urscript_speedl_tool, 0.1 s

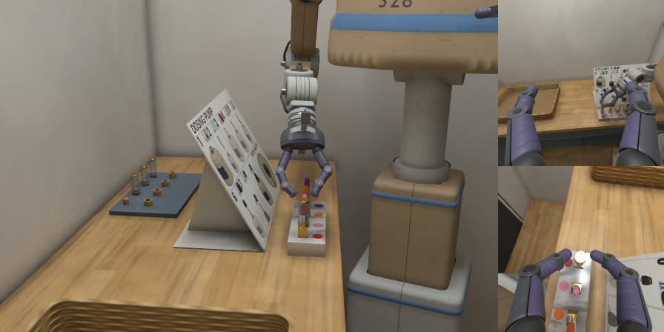R 104 366 981, -3 72 -69, -100 0 5, 27, tips 0 -22 146, 0 21 147. L 369 25 812, -97 15 17, 18 3 98, 126, tips 0 75 146, 0 -74 147. Base. Camera 1354, 0 30 95, 100 1 0

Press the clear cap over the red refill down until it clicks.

speedl(in_tool([0.000, 0.000, 0.000, 0.00, 0.00, 0.00]), a=5) # right
rq_move(201) # right
set_thumb([0.000, 0.000, 0.000]) # right
set_index([0.000, 0.000, 0.000]) # right
speedl(in_tool([0.000, 0.000, 0.000, 0.00, 0.00, 0.00]), a=5) # left
rq_move(0) # left
set_thumb([0.000, 0.000, 0.000]) # left
set_index([0.000, 0.000, 0.000]) # left
set_base([0.000, 0.000, 0.00])
